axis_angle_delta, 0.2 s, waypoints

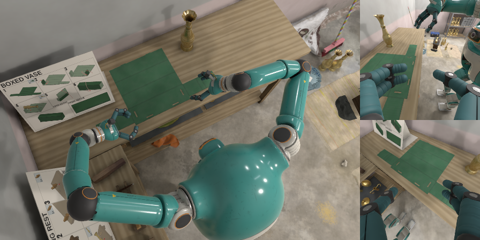R 429 -84 228, 51 45 -74, 63 -77 -3, 92, tips 0 -55 146, 12 54 147, -12 54 147. L 415 233 235, 7 -91 -41, -100 -7 -2, 47, tips 0 33 133, 12 -31 131, -12 -31 131. Base. Camera 33 247 1325, 26 -16 -95, -47 -88 3

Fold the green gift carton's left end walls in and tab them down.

right position: 2.3 2.5 -3.3; rotation: -0.23 0.14 -0.96 9.3; gripper: 9.2; index: 0.0 0.0 0.0; middle: 0.0 0.0 0.0
left position: 0.0 0.0 0.0; rotation: -0.96 -0.23 -0.17 0.1; gripper: 4.5; thumb: 0.0 0.3 0.2; index: 0.0 0.1 0.0; middle: 0.0 0.1 0.0
base: 0.0 0.0 0.0
